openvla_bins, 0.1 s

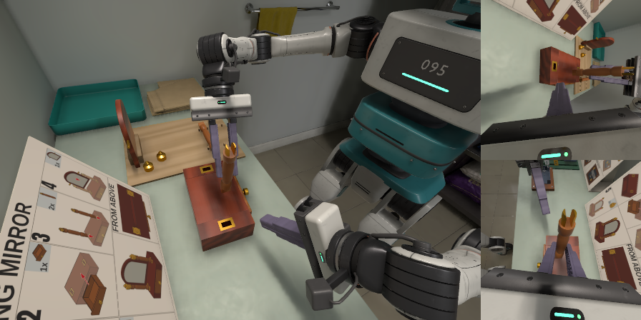R -31 24 509, 8 98 18, -97 12 -21, 24. L 58 129 459, -52 -1 86, -34 -92 -22, 0. Base. Camera 1367, 6 -71 -70

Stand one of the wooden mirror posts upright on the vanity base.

128 142 122 115 130 125 1 128 128 128 128 128 128 0 128 128 128
